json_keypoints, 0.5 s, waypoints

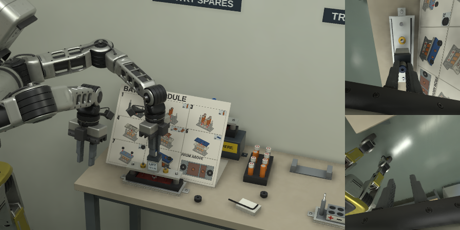R 348 27 196, -5 -17 -98, 95 -30 0, 32. L 522 222 137, 0 0 -100, 41 91 0, 14. Base. Camera 842 -1295 1078, -15 88 -46, 98 18 3
{"right": {"points": [354.4, 46.9, 314.3, 323.4, 34.7, 196.2, 372.6, 19.2, 196.1]}, "left": {"points": [521.8, 222.5, 256.9, 528.9, 238.0, 136.9, 514.7, 206.6, 136.9]}, "base": [0.0, 0.0, 0.000]}

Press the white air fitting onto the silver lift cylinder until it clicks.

{"right": {"points": [354.5, 47.3, 314.4, 323.4, 35.6, 196.3, 372.5, 20.0, 196.1]}, "left": {"points": [522.4, 222.2, 242.7, 526.1, 231.2, 122.7, 517.8, 213.0, 122.7]}, "base": [0.2, 0.2, 0.000]}
